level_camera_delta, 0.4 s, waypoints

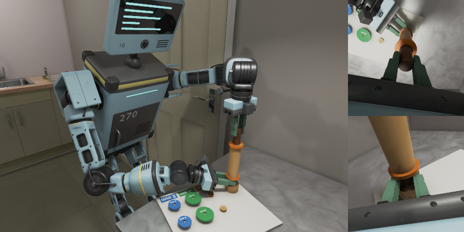R 218 524 680, 98 20 4, 4 0 -100, 25. L 222 317 680, 0 100 0, 86 0 52, 25. Base. Camera 580, 0 35 94, 100 1 0

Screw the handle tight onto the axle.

R500500500500500500494 L500501500500541500497
